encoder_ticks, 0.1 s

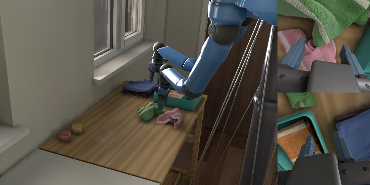R joints 16 25 79 0 -100 -102, 578 -358 134, 7 -1 -100, 99 -7 7, 44. L joints -46 25 68 2 -84 52, 447 -181 76, 8 -13 -99, 9 -99 14, 77. Torso joints 726. Base. Camera -154 1469 875, 39 -84 -39, -90 -43 4
2232,2328,2952,2053,910,890,44,1520,2334,2820,2071,1090,2637,77,726,0,0,2048

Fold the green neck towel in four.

2231,2328,2952,2053,910,891,44,1519,2341,2776,2071,1127,2637,77,726,0,0,2048
